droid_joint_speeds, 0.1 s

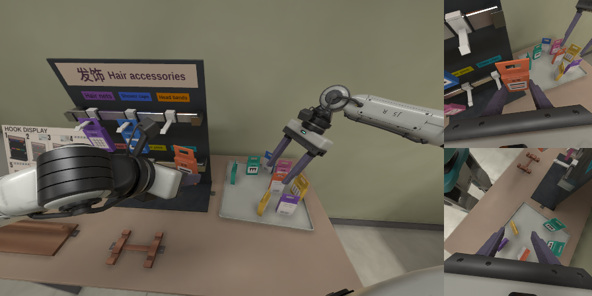R joints 94 75 -91 101 -64 82 111, 421 -313 207, -2 44 -90, 100 5 0, 73. L joints 78 32 -73 128 -127 78 55, 452 -18 259, 53 -44 -72, -63 -77 1, 57. Torso joints 356. Base. Head -18 38. Camera 152 -27 577, 75 -24 -62, -31 -95 0

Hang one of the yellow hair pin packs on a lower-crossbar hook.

[-0.36, 0.31, -0.10, -0.94, 0.67, 0.03, -1.16, 0.43, 0.16, 0.03, 0.06, -0.01, -0.20, 0.49, 0.61, 0.59, -0.003, 0.000, 0.000, 0.00, 0.00, 0.00]
